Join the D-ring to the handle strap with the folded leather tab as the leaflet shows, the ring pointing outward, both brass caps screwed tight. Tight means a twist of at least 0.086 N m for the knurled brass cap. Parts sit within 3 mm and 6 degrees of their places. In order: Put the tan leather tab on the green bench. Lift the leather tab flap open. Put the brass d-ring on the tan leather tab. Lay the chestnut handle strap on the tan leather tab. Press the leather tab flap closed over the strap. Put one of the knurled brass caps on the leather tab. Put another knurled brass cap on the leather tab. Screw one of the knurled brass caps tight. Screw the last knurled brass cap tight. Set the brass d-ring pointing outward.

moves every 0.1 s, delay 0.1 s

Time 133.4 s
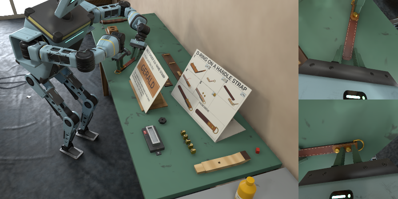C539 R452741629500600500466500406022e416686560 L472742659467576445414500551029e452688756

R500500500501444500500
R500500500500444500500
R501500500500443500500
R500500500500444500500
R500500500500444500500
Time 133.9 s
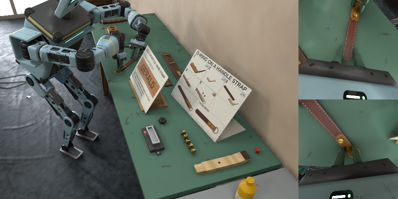C539 R452741629500600500565500424022e416685560 L472742659467576445414500551029e452688756

R500500500500443500500
R500500500500445500500
R500500500500444500500
R500500500500444501500
R500500500500444501500
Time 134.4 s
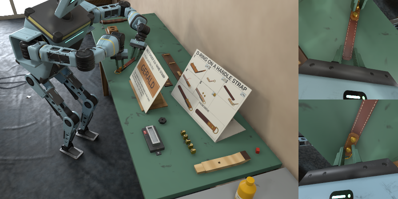C539 R452741629500600500599500517022e416685560 L472742659467576445414500551029e452688756

R500500500500443500500
R500500500500443500500
R500500500500444500500
R500500500500444500500
R500500500500444500500
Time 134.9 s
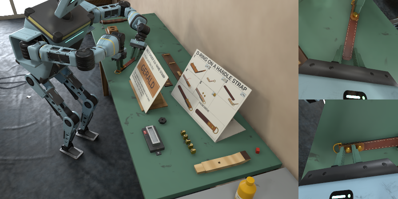C539 R452741629500600500525500597022e416684560 L472742659467576445414500551029e452688756

R500500500500444500500
R500500500500444501500
R500500500500454501500
R500500500500465500500
R500500500500479500500
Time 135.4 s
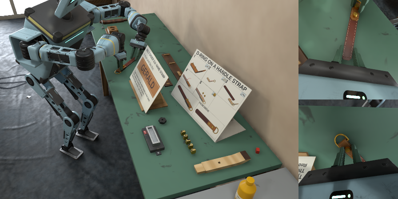C539 R452741629499600500442500581022e416684560 L472742659467576445414500551029e452688756

hold
hold
R500500500500500500478
hold
hold
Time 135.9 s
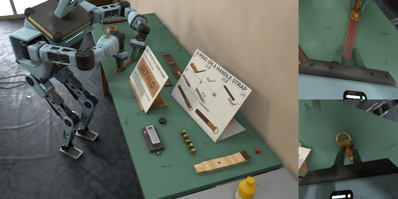C539 R452741629500600500427500569017e416684560 L472742659467576445414500551029e452688756

hold
R500500500500502500500
R500500500500519500500
R501500500500540500500e500497500
R501500500500552500500
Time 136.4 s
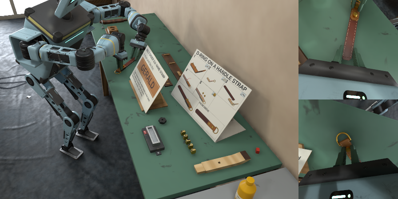C539 R452741629500600500436500576015e416684560 L472742659467576445414500552029e452688756

R501500500500556499500
R500500500500556499500
R500500500500555500500
R500500500500556500500
R500500500500556500500
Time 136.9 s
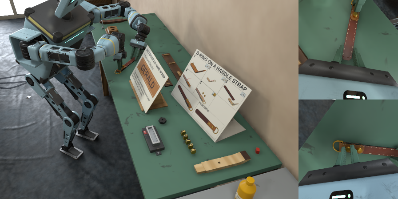C539 R452741628500600500529500596015e416683560 L472742659467576445414500552029e452688756

R500500500500556499500
R500500500500555499500
R500501500500556500500
R501501500500556500500
R501501501500556499500
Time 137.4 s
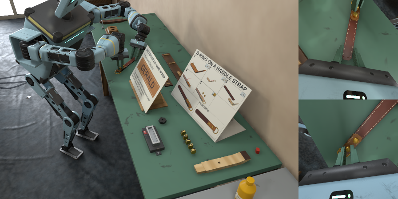C539 R452741628499600500597501525015e416684560 L472742659467577445414500551029e452688756

R501501501500556499500
R500501501500556499500
R500501500500555500500
R500501500500555500500
R500501500500556499500e500499499
